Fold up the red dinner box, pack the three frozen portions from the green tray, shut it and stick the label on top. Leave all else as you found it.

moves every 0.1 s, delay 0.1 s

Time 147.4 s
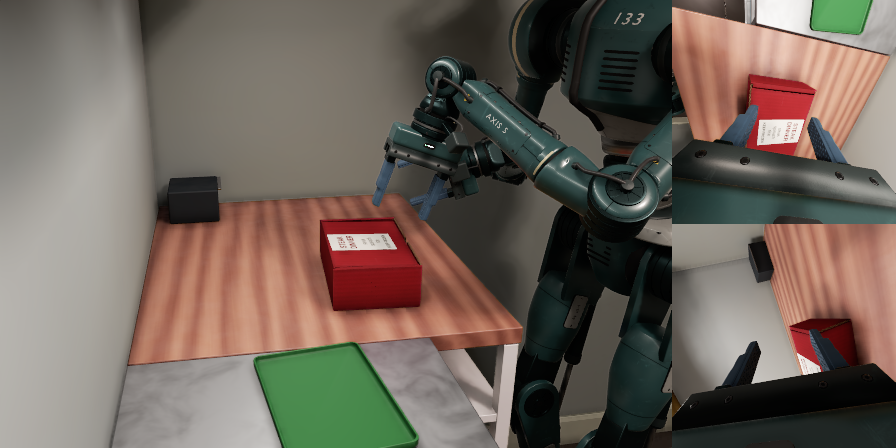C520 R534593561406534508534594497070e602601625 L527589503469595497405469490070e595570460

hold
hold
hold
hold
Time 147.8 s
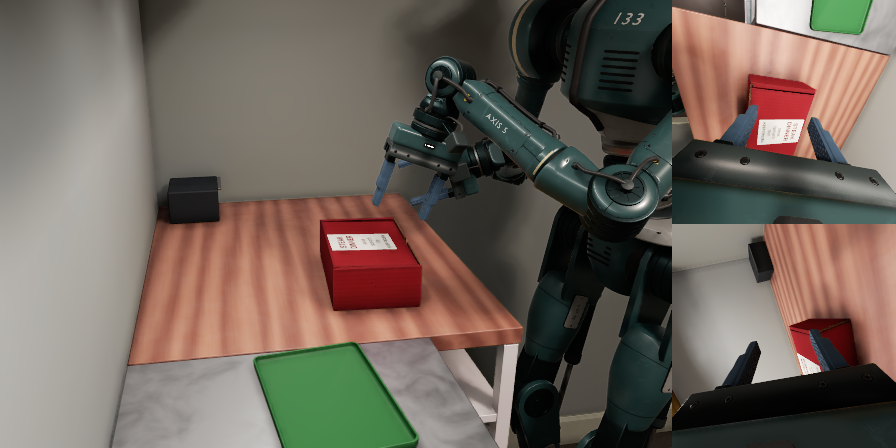C520 R534593561406534508534594497070e602601625 L527589503469595497405469490070e595570460

hold
hold
hold
hold
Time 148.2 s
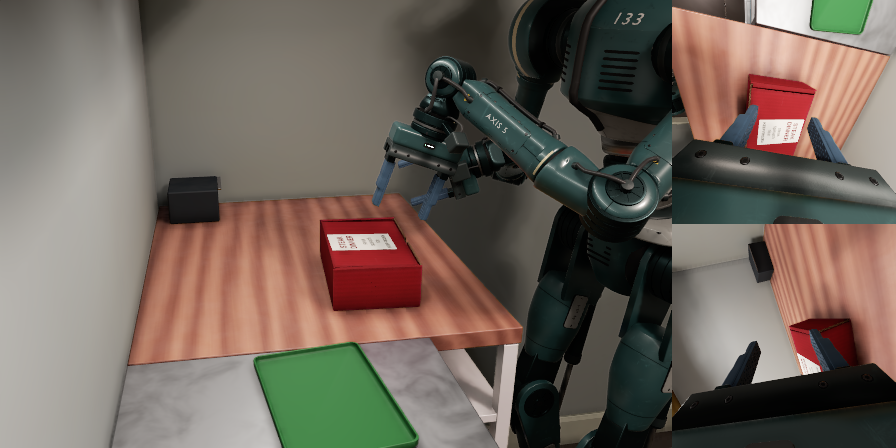C520 R534593561406534508534594497070e602601625 L527589503469595497405469490070e595570460

done
